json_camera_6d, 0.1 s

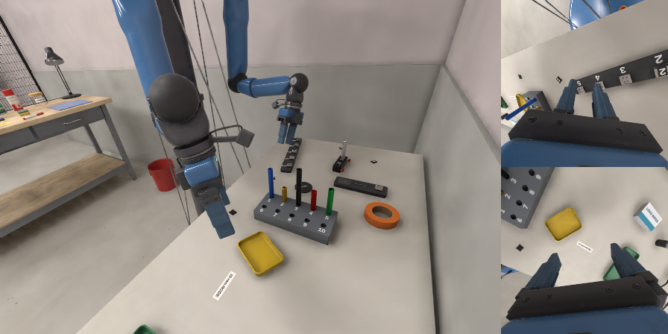R -52 90 433, 30 88 38, 17 34 -92, 94. L 140 -106 906, -19 95 24, 81 1 59, 32. Base. Camera 486, -9 -85 -52
{"right": {"position": [-0.052, 0.090, 0.433], "rotation": [0.940, -0.337, 0.046, 0.167, 0.341, -0.925], "gripper": 0.094}, "left": {"position": [0.140, -0.106, 0.906], "rotation": [-0.558, -0.310, 0.770, 0.808, 0.010, 0.590], "gripper": 0.032}, "base": [0.000, 0.000, 0.000]}

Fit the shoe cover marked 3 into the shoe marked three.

{"right": {"position": [-0.052, 0.090, 0.433], "rotation": [0.940, -0.337, 0.046, 0.167, 0.341, -0.925], "gripper": 0.094}, "left": {"position": [0.137, -0.097, 0.893], "rotation": [-0.777, -0.352, 0.522, 0.570, -0.041, 0.821], "gripper": 0.032}, "base": [0.000, 0.000, 0.000]}
